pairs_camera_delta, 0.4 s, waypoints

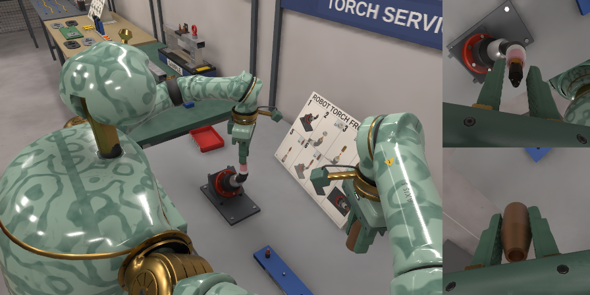R 241 161 565, 3 81 59, -5 -59 81, 29. L 66 23 918, 2 81 58, -25 57 -78, 26. Base. Camera 1626, -3 -81 -58

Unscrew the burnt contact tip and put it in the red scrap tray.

R: position x=+0 y=+0 z=+0 grip=-10 | L: position x=+0 y=+0 z=+0 rotation rx=+0.9 ry=+41.4 rz=+29.6 | base forward=+0 left=+0 turn_left=+0.0
